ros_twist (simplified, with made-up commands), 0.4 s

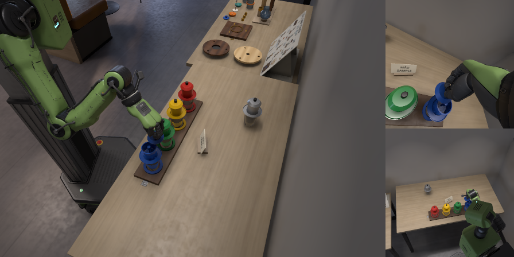R 492 -297 213, 1 0 -100, 82 -57 1, 5, tips 15 36 125, 24 56 125, 6 56 125, -10 43 55. Base. Camera 665 -836 900, -5 64 -77, 100 7 0

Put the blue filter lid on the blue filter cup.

twist: {linear: {x: 0.003, y: 0.004, z: 0.000}, angular: {x: 0.00, y: 0.01, z: 0.00}}
gripper: {position: 0.000}
thumb: {thumb_x: 0.000, thumb_y: 0.000, thumb_z: 0.000}
index: {index_x: 0.000, index_y: 0.000, index_z: 0.000}
middle: {middle_x: 0.000, middle_y: 0.000, middle_z: 0.000}
ring: {ring_x: 0.000, ring_y: 0.000, ring_z: 0.000}
cmd_vel: {linear: {x: -0.043, y: 0.001}, angular: {z: -0.091}}
